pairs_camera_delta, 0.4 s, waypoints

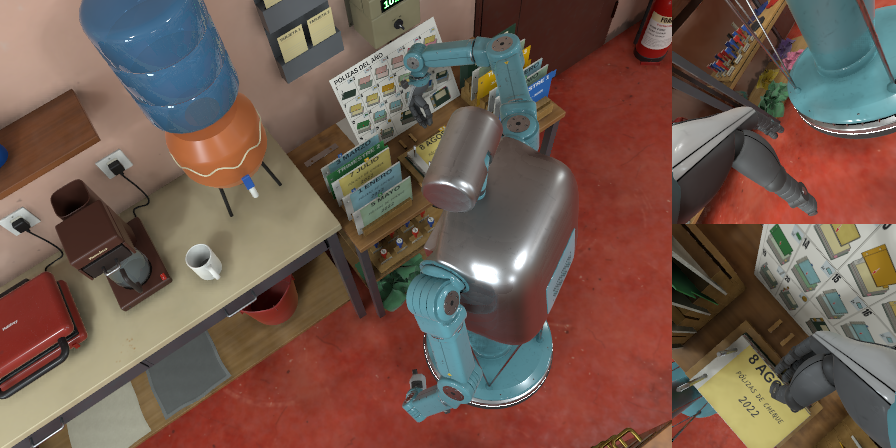R 305 -339 1843, 52 84 14, -32 4 95, 16, tips 16 35 122, 22 67 127, 4 64 127. L 284 566 1854, 18 59 79, 4 80 -60, 96, tips 15 12 123, 21 -106 124, 4 -106 125. Base. Camera 2327, -17 -47 -87

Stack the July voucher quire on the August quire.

R: position x=-60 y=-20 z=-99 rotation rx=+13.5 ry=+0.4 rz=+3.1 grip=+5 thumb thumb_x=-2 thumb_y=-5 thumb_z=+2 index index_x=+0 index_y=+1 index_z=+1 middle middle_x=+0 middle_y=+0 middle_z=-1 | L: position x=+0 y=+0 z=+0 thumb thumb_x=+0 thumb_y=+0 thumb_z=+0 | base forward=+0 left=+0 turn_left=+0.0
